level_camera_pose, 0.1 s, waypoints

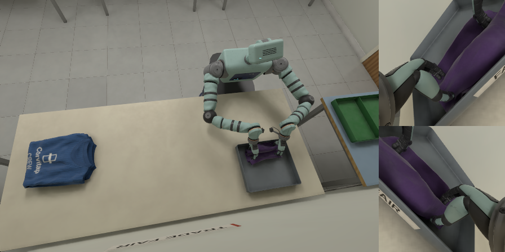R 482 1183 334, -1 100 1, 24 1 -97, 41, tips 12 14 105, 18 65 105, 4 69 105. L 649 1183 359, 0 100 2, -7 -2 100, 43, tips 12 -9 104, 18 -64 105, 3 -66 105. Base. Camera 1202, 6 92 40, 100 -6 0
R621796334499600501524501403041t500500500i500500500m500500500 L662796340500600502493498600043t500500500i500500500m500500500 B500500500

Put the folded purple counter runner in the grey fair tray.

R620796333499600501524501403046t500497500i500504500m499503500 L662796339500600502493498600050t501503501i500497501m500494500 B501500500
